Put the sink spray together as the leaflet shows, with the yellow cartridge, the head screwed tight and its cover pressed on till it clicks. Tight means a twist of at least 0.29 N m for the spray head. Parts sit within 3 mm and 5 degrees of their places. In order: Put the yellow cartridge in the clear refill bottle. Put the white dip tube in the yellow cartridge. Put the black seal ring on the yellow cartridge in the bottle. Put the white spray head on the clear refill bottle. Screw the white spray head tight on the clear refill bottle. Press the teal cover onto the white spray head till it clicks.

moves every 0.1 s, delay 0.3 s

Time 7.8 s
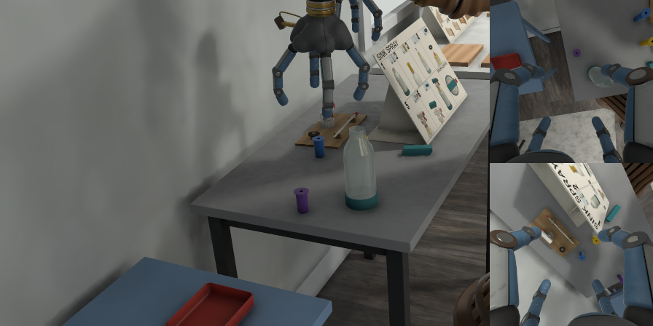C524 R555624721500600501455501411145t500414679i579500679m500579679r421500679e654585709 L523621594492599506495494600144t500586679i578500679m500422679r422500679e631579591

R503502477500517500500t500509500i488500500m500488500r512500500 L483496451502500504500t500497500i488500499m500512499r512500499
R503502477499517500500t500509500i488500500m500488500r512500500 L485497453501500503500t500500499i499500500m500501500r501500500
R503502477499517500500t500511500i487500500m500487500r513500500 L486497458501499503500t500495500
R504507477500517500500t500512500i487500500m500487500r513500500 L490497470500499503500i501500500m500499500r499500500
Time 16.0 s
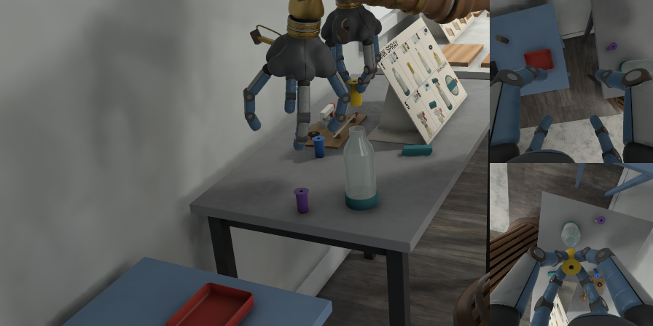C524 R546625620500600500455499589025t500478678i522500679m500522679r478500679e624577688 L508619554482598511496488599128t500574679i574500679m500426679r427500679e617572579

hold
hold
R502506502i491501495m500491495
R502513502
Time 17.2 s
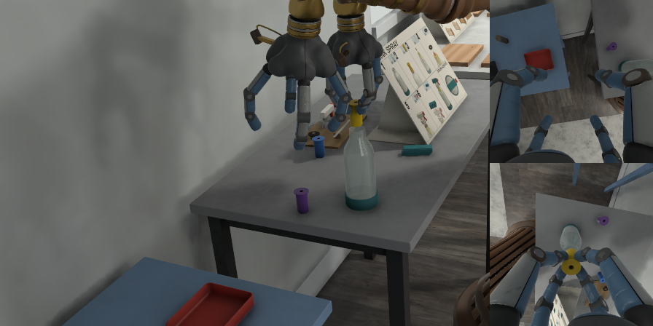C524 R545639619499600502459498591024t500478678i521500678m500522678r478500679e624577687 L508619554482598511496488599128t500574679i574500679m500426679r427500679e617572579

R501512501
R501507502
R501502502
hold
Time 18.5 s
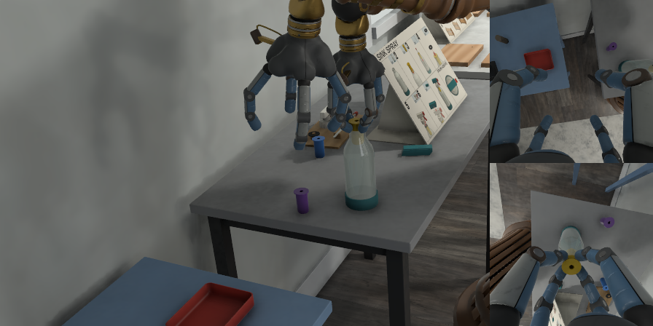C524 R545649619499600502459498591028t500476679i523500679m500524679r477500679e625577687 L508619554482598511496488599128t500574679i574500679m500426679r427500679e617572579

R503480521500507501500i508500500m500508500
R504482532501511501500
R505487542501515502500
R506490549501517502500
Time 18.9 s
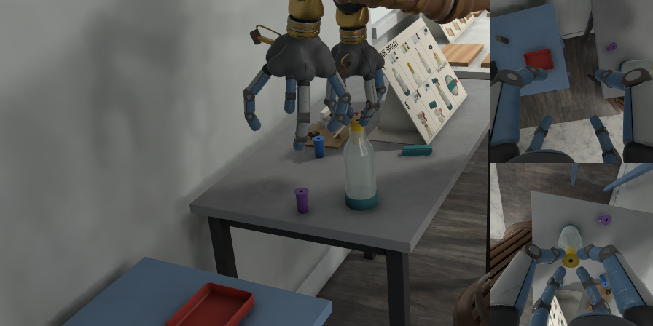C524 R546644621498600502461498592042t500469679i530500679m500530679r469500679e627578688 L508619554482598511496488599128t500574679i574500679m500426679r427500679e617572579

R507492551502517503500
R506492551502518504500
R506492550502518505500
R506492550502518505500
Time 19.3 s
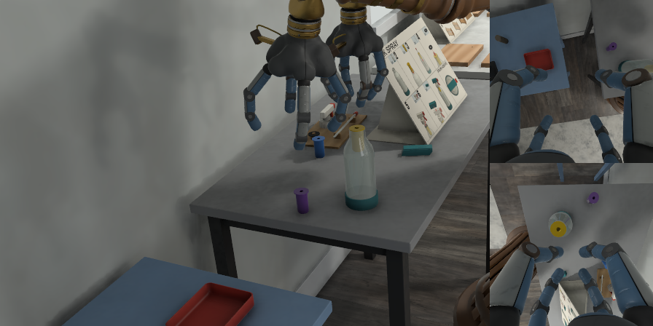C524 R548637638496600503481496598050t500466679i534500679m500535679r465500679e637582695 L508619554482598511496488599128t500574679i574500679m500426679r427500679e617572579

R507492551501518504500
R506492551500518503500
R506492552500517504500
R506492552500517504500
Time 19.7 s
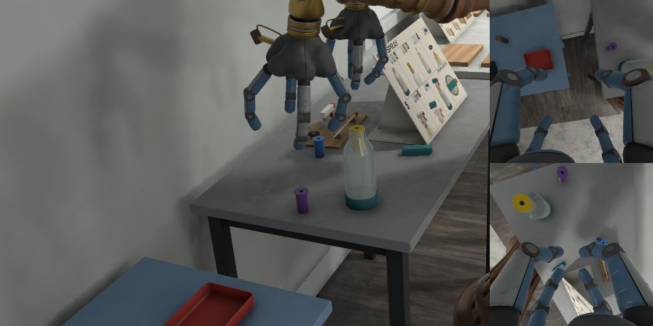C524 R551633660490599506509495599050t500466679i534500679m500535679r465500679e649585702 L508619554482598511496488599128t500574679i574500679m500426679r427500679e617572579

R506492551500518503500
R506491550500518504500
R506491550499518504500
R506493551499517503500
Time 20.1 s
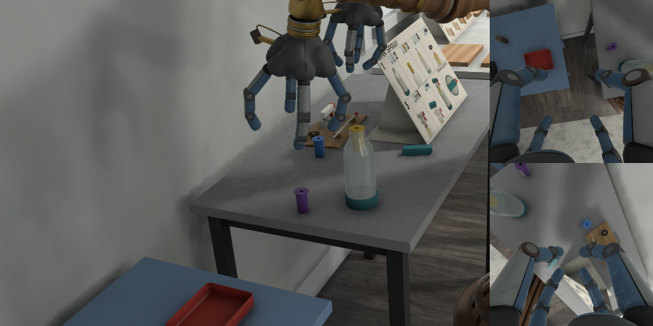C524 R553630683486599508535497593050t500466679i534500679m500535679r465500679e661586706 L508619554482598511496488599128t500574679i574500679m500426679r427500679e617572579

R506495550498517502500
R506499548497517501500
R505506547496516498500
R504513545495515495500
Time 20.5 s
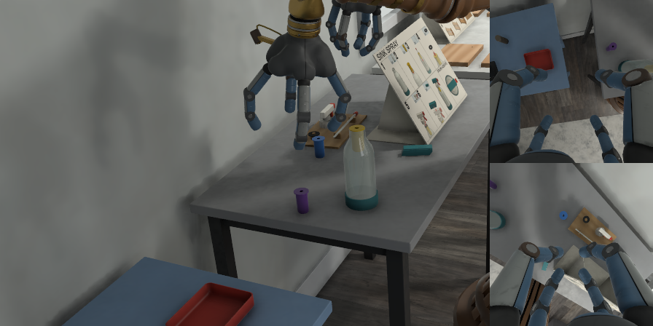C524 R556626705483598511560502580050t500466679i534500679m500535679r465500679e668585708 L508619554482598511496488599128t500574679i574500679m500426679r427500679e617572579

R503520542495515493500
R503526539495514493500
R504533535496512494500
R505538532497511495500
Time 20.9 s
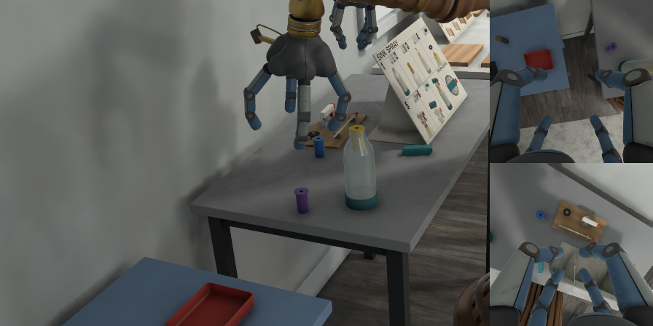C524 R559629725488599507578505563050t500466679i534500679m500535679r465500679e668586709 L508619554482598511496488599128t500574679i574500679m500426679r427500679e617572579

R505541530498511497500
R504542529499510499500
R504540527500509500500
R503535523501508501500
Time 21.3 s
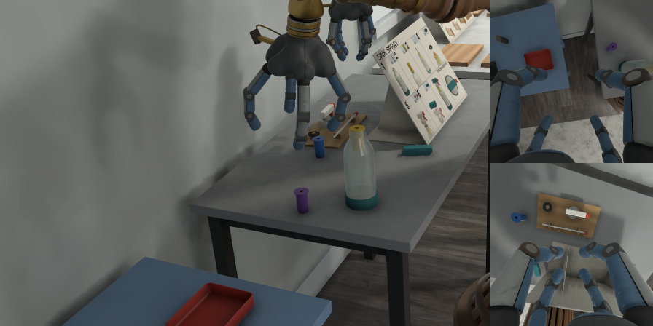C524 R561644741499600501589500546050t500466679i534500679m500535679r465500679e661586710 L508619554482598511496488599128t500574679i574500679m500426679r427500679e617572579

R502526517501506501500
R502516511501504501500
R502507505
hold
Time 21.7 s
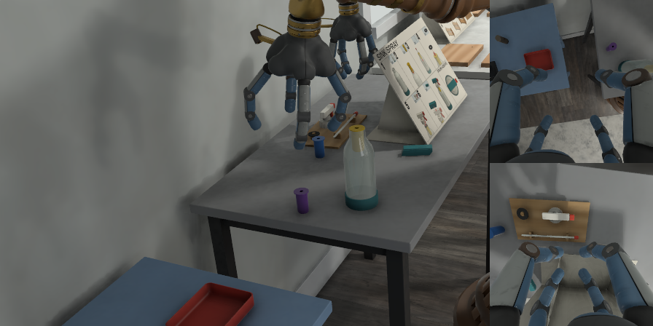C524 R562662753501600499595499533050t500466679i534500679m500535679r465500679e657585711 L508619554482598511496488599128t500574679i574500679m500426679r427500679e617572579

hold
R501499500
R501500500t500503500i498500500m500498500r503500500
R500506500t500506500i492500500m500492500r509500500
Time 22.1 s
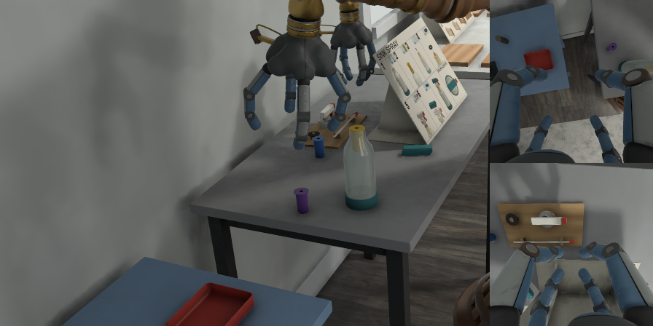C524 R563666756501600499596500529050t500466679i534500679m500535679r465500679e656585712 L508619554482598511496488599128t500574679i574500679m500426679r427500679e617572579

R499514500i490500500m500490500r510500500
R499524499t500506500i495500500m500495500r506500500
R499533499t500505500i496500500m500495500r504500500
R500538500t500504498i496500498m500496498r505500498
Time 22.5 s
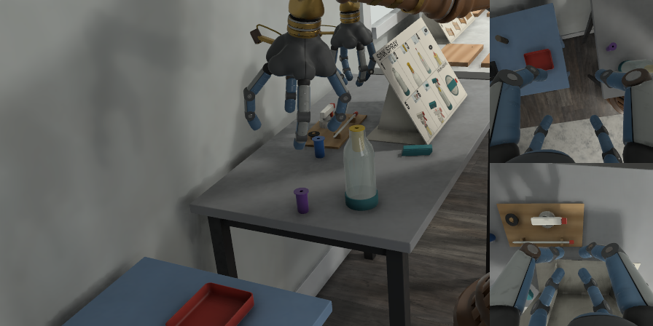C524 R563667756500600500596500529045t500468679i532500679m500533679r468500679e656585712 L508619554482598511496488599128t500574679i574500679m500426679r427500679e617572579

R501538500t500502500i498500500m500498500r502500500
R501533499
R501526499
R501517500
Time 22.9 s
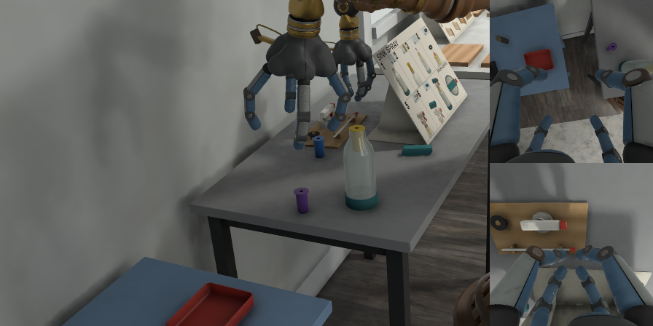C524 R562682756501600500596499529030t500475679i525500679m500525679r475500679e653585712 L508619554482598511496488599128t500574679i574500679m500426679r427500679e617572579

R501509500
R501503500501499501500
hold
hold
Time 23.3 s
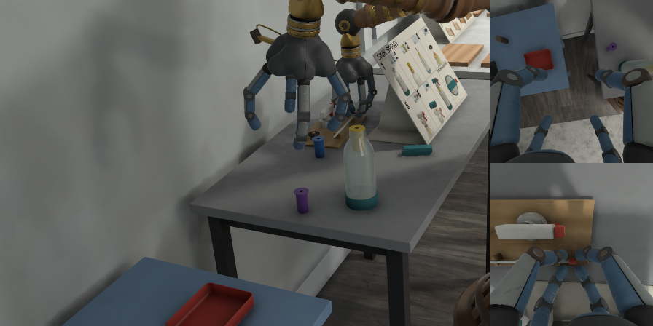C524 R562694756501600499596499529030t500476679i525500679m500525679r476500679e649585713 L508619554482598511496488599128t500574679i574500679m500426679r427500679e617572579

hold
hold
hold
R501499499
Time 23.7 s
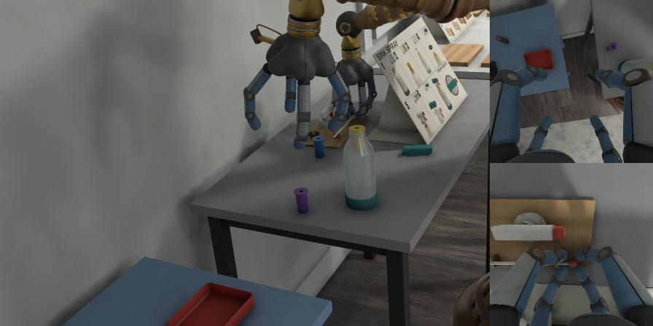C524 R562695756500600500595500530030t500476679i525500679m500525679r476500679e649585713 L508619554482598511496488599128t500574679i574500679m500426679r427500679e617572579

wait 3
Rt500506500i495500500m500495500r506500500
hold
Rt500506500i495500500m500495500r506500500
Rt500506500i494500500m500495500r506500500
Rt500506500i495500500m500495500r506500500
Rt500506499i494500499m500494499r507500499
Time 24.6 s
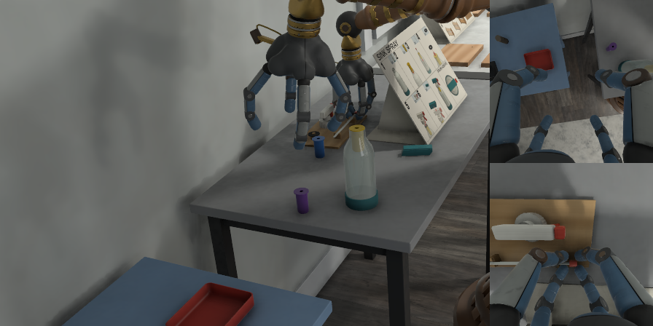C524 R562695756500600500595500530022t500480679i522500679m500522679r479500680e649585713 L508619554482598511496488599128t500574679i574500679m500426679r427500679e617572579

Rt500503498i496500497m500496497r505500497
Rt500506496i491500495m500491495r509500494
R501498500t500509494i487500492m500487492r513500491
R501494500
